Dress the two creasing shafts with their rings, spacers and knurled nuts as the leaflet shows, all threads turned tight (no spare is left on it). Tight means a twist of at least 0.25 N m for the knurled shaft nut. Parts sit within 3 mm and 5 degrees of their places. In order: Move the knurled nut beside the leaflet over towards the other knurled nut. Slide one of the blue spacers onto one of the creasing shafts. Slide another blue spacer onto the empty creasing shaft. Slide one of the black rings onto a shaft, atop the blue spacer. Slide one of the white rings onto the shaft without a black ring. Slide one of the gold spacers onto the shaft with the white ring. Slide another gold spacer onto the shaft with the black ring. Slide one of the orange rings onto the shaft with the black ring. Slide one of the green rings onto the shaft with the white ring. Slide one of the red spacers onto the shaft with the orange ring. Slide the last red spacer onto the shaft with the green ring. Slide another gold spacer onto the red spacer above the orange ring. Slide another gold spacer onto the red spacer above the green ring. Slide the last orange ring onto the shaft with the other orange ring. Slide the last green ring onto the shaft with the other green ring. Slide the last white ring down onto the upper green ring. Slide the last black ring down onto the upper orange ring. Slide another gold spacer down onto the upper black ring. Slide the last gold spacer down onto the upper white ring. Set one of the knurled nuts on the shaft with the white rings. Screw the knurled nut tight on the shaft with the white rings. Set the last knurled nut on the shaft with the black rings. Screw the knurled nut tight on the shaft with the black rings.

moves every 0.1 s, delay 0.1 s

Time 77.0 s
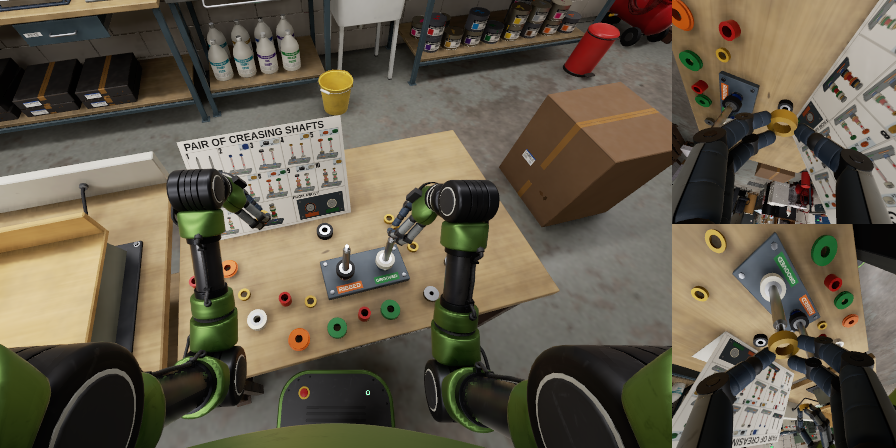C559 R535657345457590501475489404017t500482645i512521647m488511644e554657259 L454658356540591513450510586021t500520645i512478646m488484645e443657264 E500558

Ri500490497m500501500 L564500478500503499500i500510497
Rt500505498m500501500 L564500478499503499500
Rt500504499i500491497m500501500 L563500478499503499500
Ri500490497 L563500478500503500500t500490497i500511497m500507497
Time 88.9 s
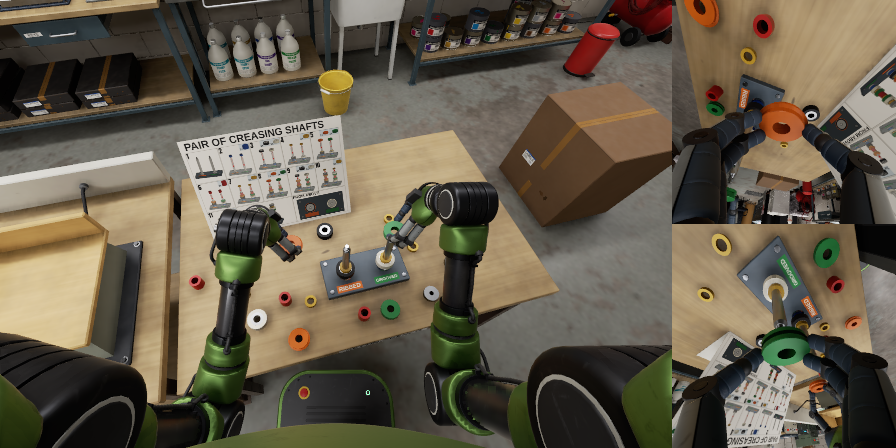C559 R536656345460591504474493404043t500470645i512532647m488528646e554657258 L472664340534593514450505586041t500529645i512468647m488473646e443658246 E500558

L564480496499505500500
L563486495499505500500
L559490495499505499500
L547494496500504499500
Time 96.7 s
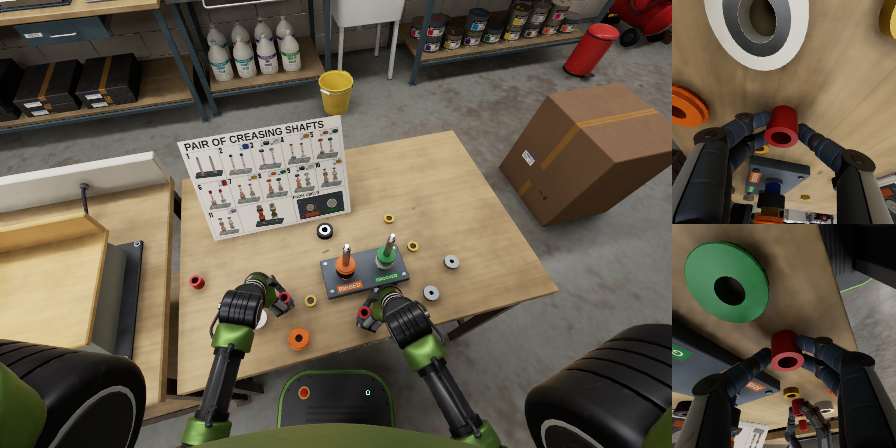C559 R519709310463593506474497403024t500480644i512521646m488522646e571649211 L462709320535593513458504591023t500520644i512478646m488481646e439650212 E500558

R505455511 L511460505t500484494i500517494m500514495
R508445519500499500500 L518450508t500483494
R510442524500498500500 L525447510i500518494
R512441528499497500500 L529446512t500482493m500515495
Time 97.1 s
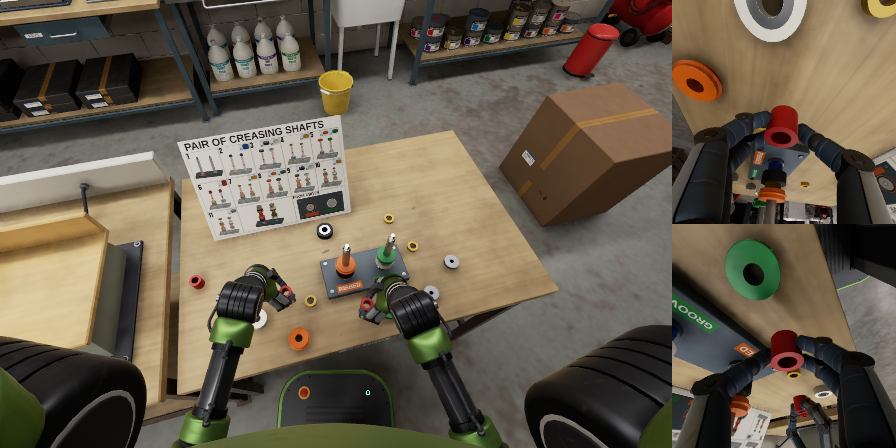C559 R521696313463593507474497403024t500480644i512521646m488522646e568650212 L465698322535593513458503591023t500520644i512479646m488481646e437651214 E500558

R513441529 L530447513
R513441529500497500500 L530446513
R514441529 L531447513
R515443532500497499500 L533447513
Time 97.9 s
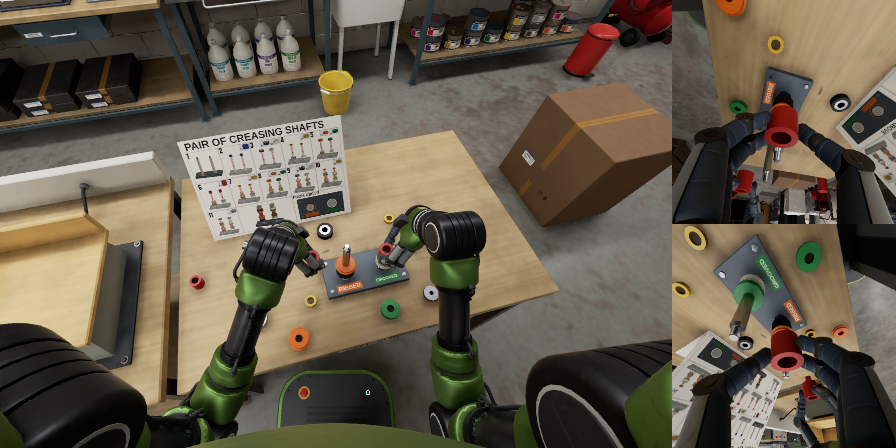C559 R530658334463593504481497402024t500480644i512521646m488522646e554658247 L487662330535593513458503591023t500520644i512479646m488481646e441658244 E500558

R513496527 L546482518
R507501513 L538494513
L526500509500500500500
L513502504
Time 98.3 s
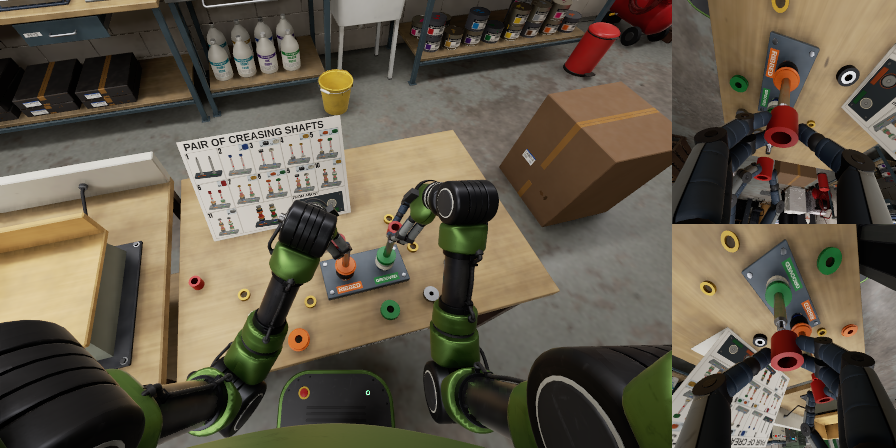C559 R535655345463593503482496402024t500480644i512521646m488522646e553657259 L502654336535593513458503591023t500520644i512479646m488481646e451657259 E500558

R499499499
hold
hold
hold
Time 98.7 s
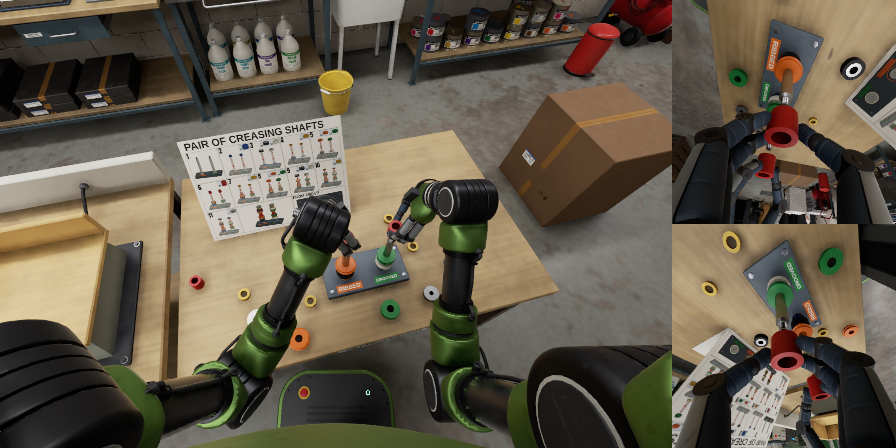C559 R535655346463593503482497402024t500480644i512521646m488522646e554657260 L505655338535593513458503591023t500520644i512479646m488481646e453657261 E500558

hold
hold
R499499498 L499499498
R499499498 L499499497
R499499498
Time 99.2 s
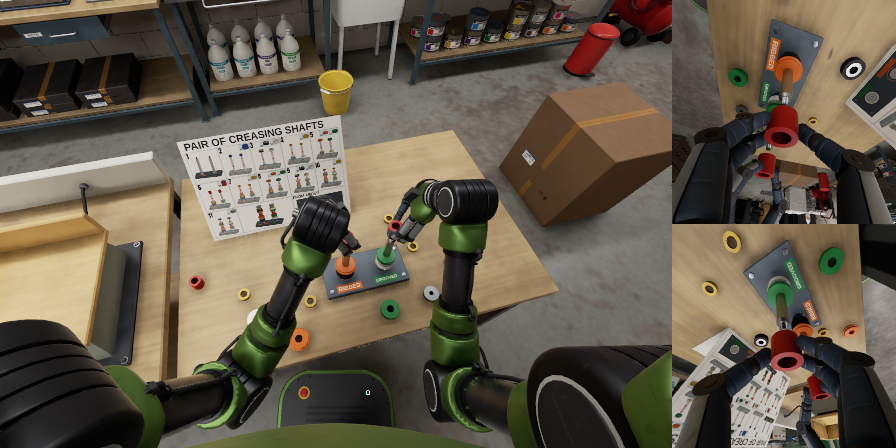C559 R535655346463593504482497402024t500480644i512521646m488522646e554657260 L505655338535593513458504591023t500520644i512479646m488481646e453657261 E500558

hold
hold
R500504499499500500500 L500504500499500501500
R500510499 L500510500497500501500
R500515499 L500516501496500502500
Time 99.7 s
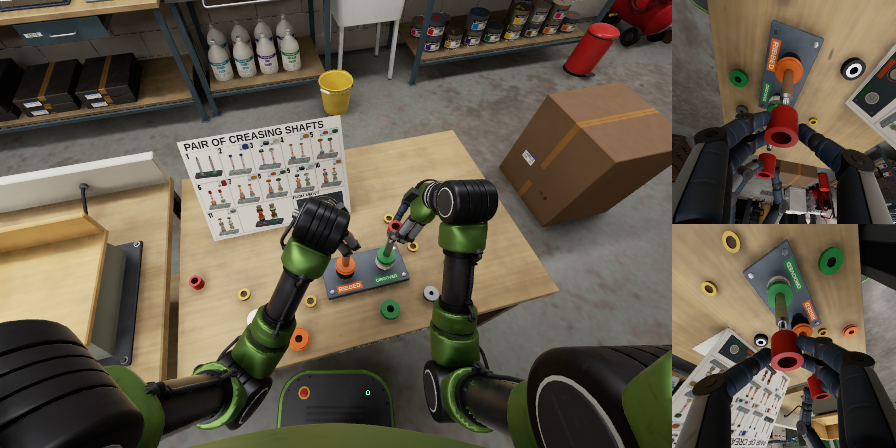C559 R535655345463593503482496402024t500480644i512521646m488522646e554657259 L505655338535593512458504591023t500520644i512479646m488481646e453657261 E500558

R500517499499500499500 L500518501
R500517499 L500518500498500501500
R500518498 L500518499
R499521498 L500520499
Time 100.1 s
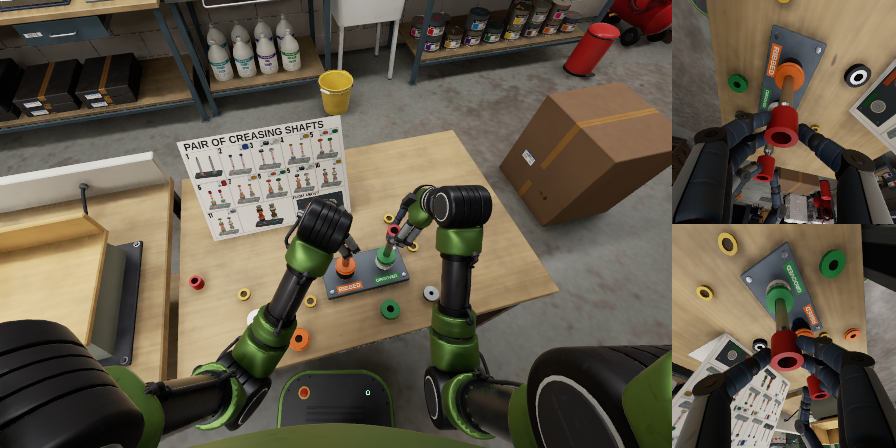C559 R535661345464593502482495402024t500480644i512521646m488522646e554658256 L505661338533594509458506590023t500520644i512479646m488481646e452657260 E500558

R499526499 L500525499
R499536499 L499536499
R500544498 L499544499t500483494i500518493m500514495
R500544498 L499544499
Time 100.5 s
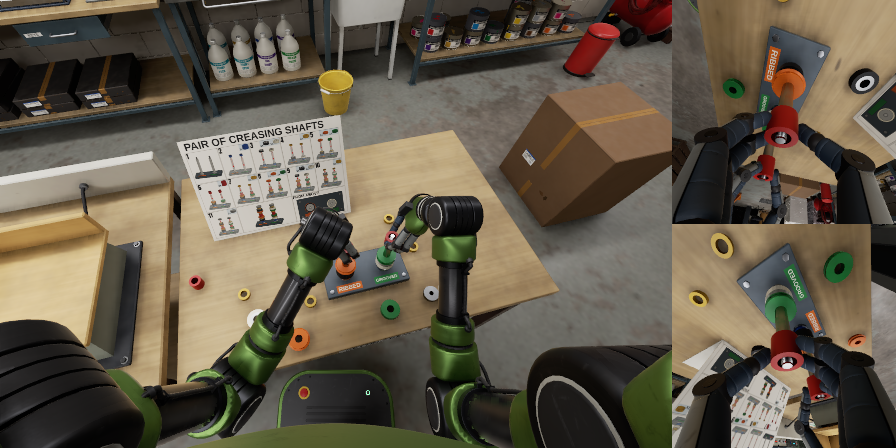C559 R535670346464593502482495402024t500480644i512520646m488521646e554658251 L505670338533594508458507590023t500520644i512479646m488481646e450657257 E500558

R500537498 L499537499
R500526498 L499526499
R500517498t500513496i500490497m500488496 L499517499t500487495i500514495m500511496
Rt500505499i500496499m500496499 Lt500495499i500505499m500504499
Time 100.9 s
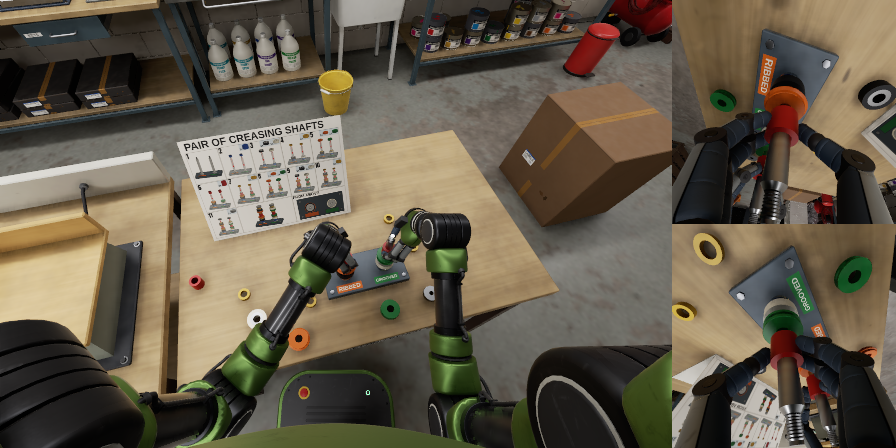C559 R535683346464593502482495402024t500480644i512520646m488521646e554658245 L505684338533594508458507590023t500520644i512479646m488481646e446658252 E500558

Rt500499500i500501500m500501500 L499503499t500501500i500499500m500499500
R499500499t500498500i500502500m500502500 Lt500502500i500498500m500498500
Rt500498500i500504500m500503500 L500500499t500503500i500497500m500497500
Rt500497500i500504500m500504500 Lt500504500i500496500m500496500
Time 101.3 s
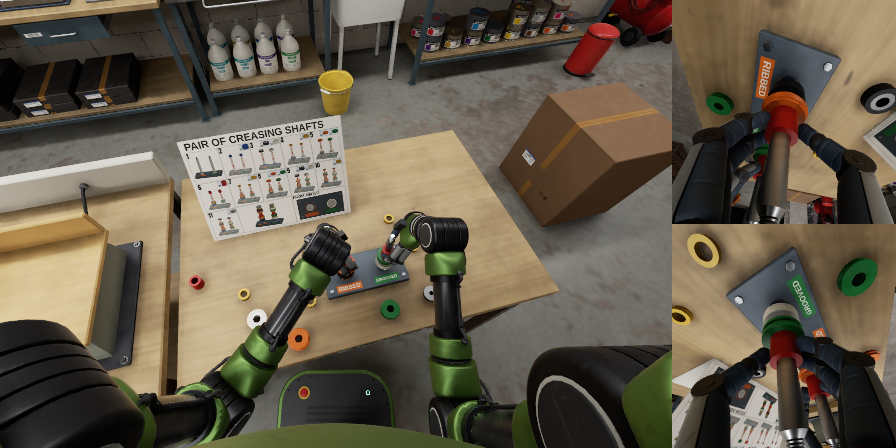C559 R536685345464593502482495402028t500477645i512521646m488523646e554658244 L505686338533594508458507590027t500522645i512477647m488479646e446658251 E500558

Rt500493500i500507500m500506500 Lt500508500i500494500m500492500
Lt500506501
Lt500504501
Rt500498501i500502501
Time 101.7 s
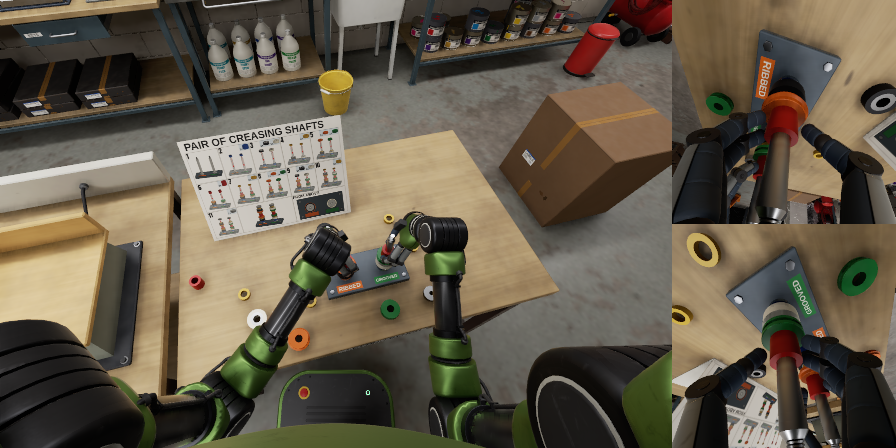C559 R535685345464593502482495402039t500471645i512528646m488528646e554658244 L505686338533594508458507590040t500529645i512471647m488472646e446658251 E500558

Lt500501500
Rm500501500
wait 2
R504495498 L495494497
R510490497t500498500i500502500m500502501 L489488493500500501500t500502500i500498500m500498500
R523484497500500499500 L477485485499500503500
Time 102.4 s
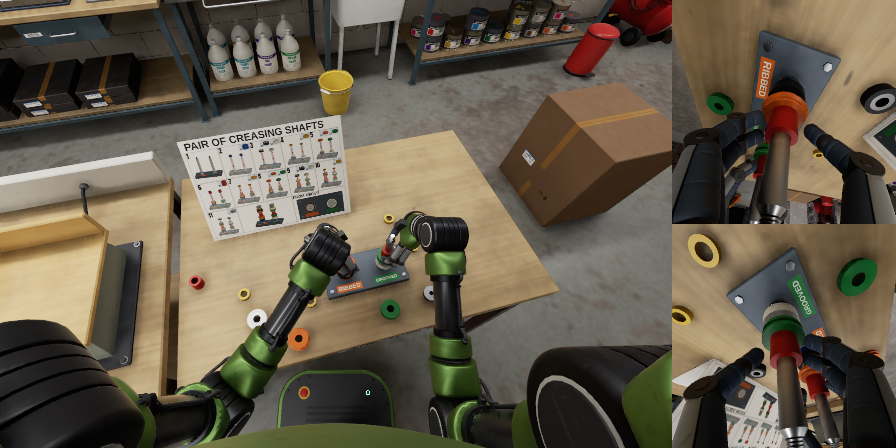C559 R536685345464593502482495402044t500469646i512530647m488530646e554658244 L505685338533594508458507590043t500531645i512470647m488470646e446658251 E500558

R534483497500500496500m500501500 L467489477499500507500
R543496502499501491500 L462506471497500512500
R545513507499503487500 L461524467496500517500
R540528518499504484500 L463537466495501520500
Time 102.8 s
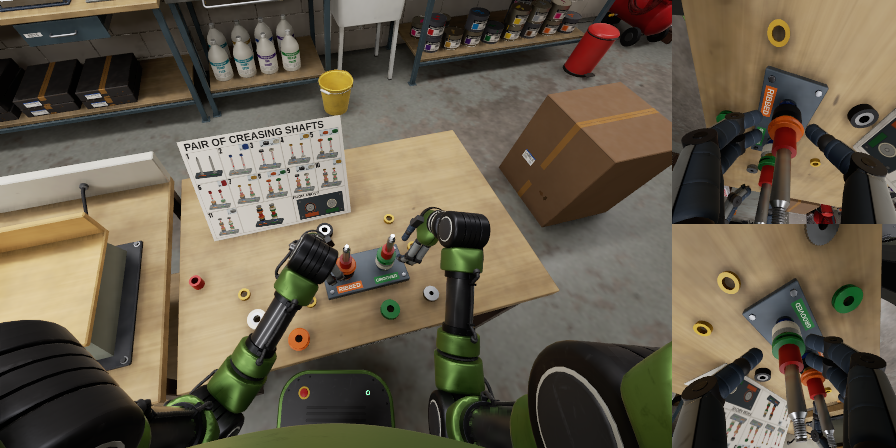C559 R548681345469595502481496402047t500467646i512532647m488531647e554658246 L494684331524597507457505590047t500532645i512469647m488469646e442658246 E500558

R531534528499504482500 L466540468496501520500
R521534536499503482500 L473533474497501516500
R512531539499503482500 L480523481498500511500
R505524533500502486500 L489512490498500506500
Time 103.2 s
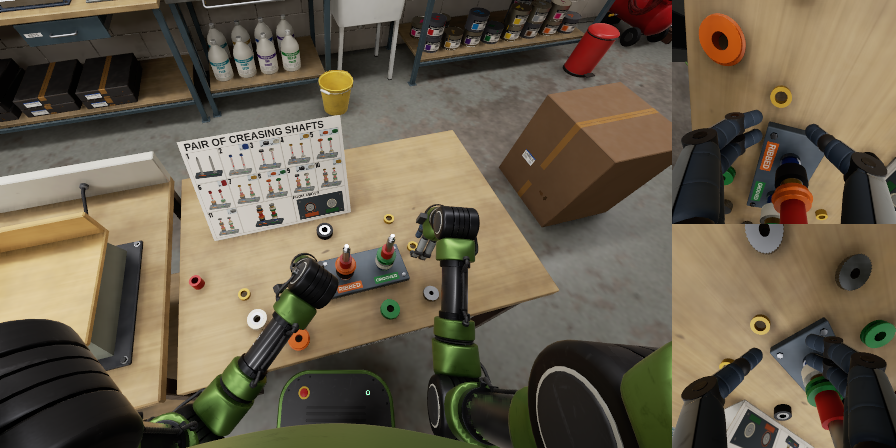C559 R559693355488599501476498403047t500467646i512532647m488531647e554658253 L482696321503600502458499591047t500533645i512469647m488469646e435657238 E500558

R502516524500502490500
R500508512 L499501498
hold
R500500500501500499500
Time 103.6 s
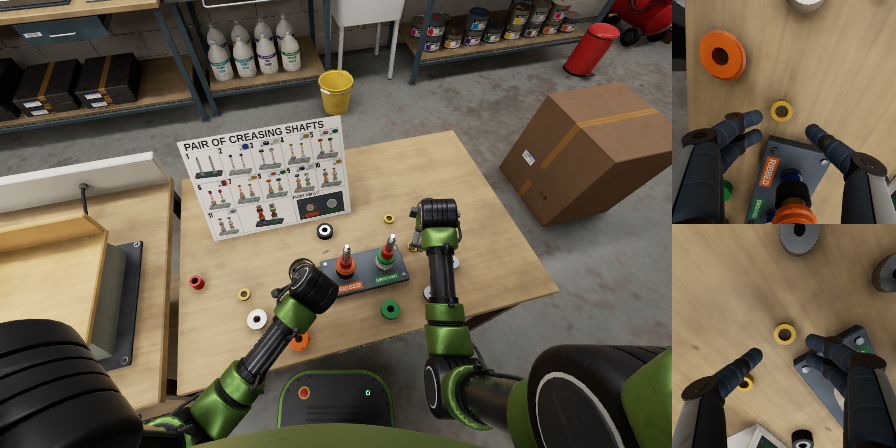C559 R560698363499600500474500403047t500467646i512532647m488531647e554657260 L480698319499600501458499591047t500533645i512469647m488469646e434657237 E500558

hold
hold
hold
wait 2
R500500499 L501500500
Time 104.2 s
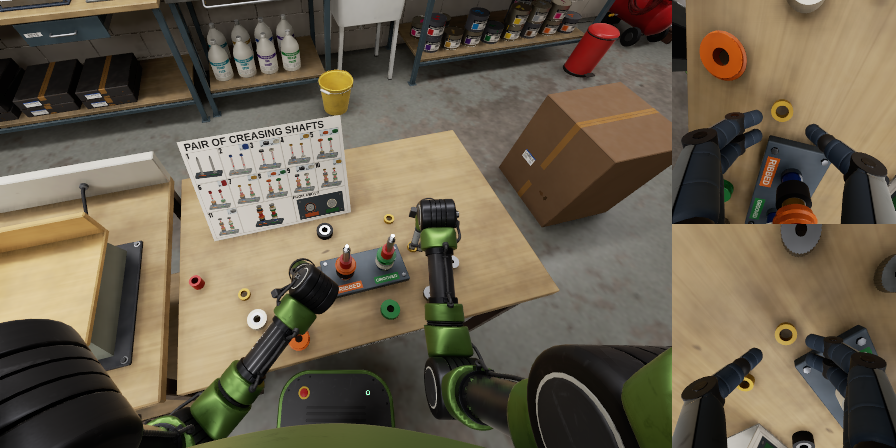C559 R560698363500600501474501403047t500467646i512532647m488531647e554657260 L480698319499600501458499591047t500533645i512469647m488469646e434657237 E500558

hold
hold
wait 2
R500506499 L499507498
R500514498t500504500i500496500m500496500 L499515498501500500500t500496500i500504500m500504500
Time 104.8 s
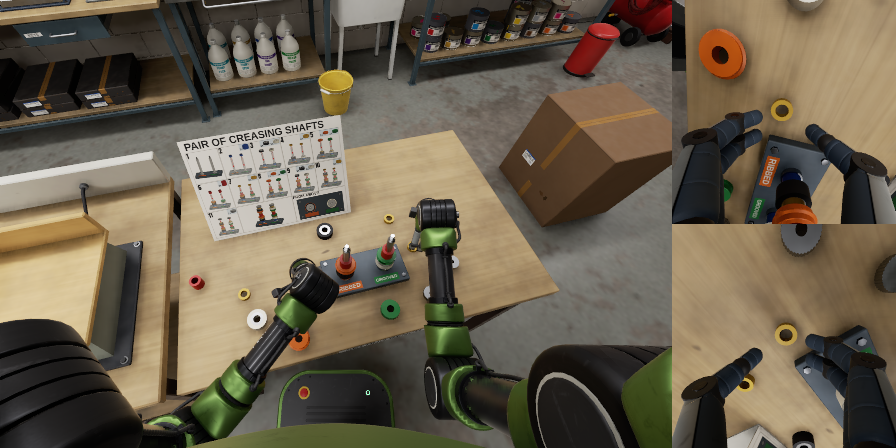C559 R560699363500600501474501403047t500467646i512532647m488531647e554657260 L481698319499600501458499591047t500533645i512469647m488469646e434657237 E500558

R500525498t500504499i500497499m500497499 L499526498t500496499i500503499m500502500
R500531498t500503500i500497500m500497500 L499532498t500497500i500503500m500502500
R500529498t500505499i500496499m500497500 L499530498t500496499i500504499m500503499
R500522499t500509498i500493499m500494499 L499522499t500491498i500507499m500507499
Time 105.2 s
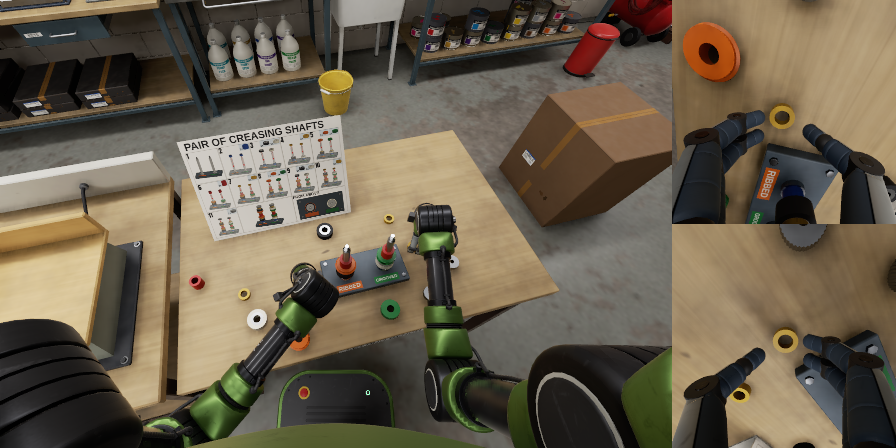C559 R560706363500600501474501403041t500471645i512529646m488528646e554657259 L480706319499600501458499591041t500529645i512471646m488471646e433657236 E500558

R500512499t500506500i500494500m500494500 L500512499t500494500i500506500m500506500
Rt500501500i500500501m500499500 L500506499t500494501i500506501m500507501
R499501499t500504499i500496499m500496499 Lt500497500i500503500m500503500
Rt500511497i500491498m500491498 Lt500491497i500507498m500506498
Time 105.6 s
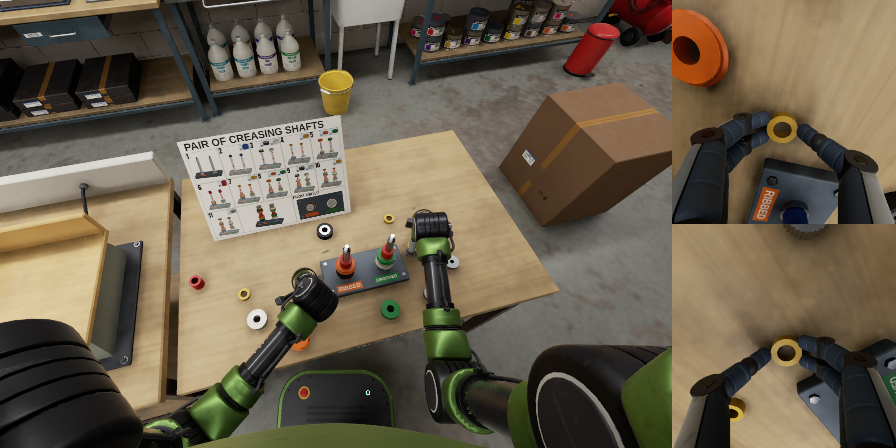C559 R560712363500600501474501403029t500477645i512523646m488524646e554657259 L480712319499600501458499591028t500522645i512477646m488477646e433657236 E500558

Rt500515495i500488497m500488497 Lt500487494i500511496m500509496
Lt500488495m500509497
Ri500490497m500488497 Lt500487496i500512497m500511497
R500498499t500513496 L499499499
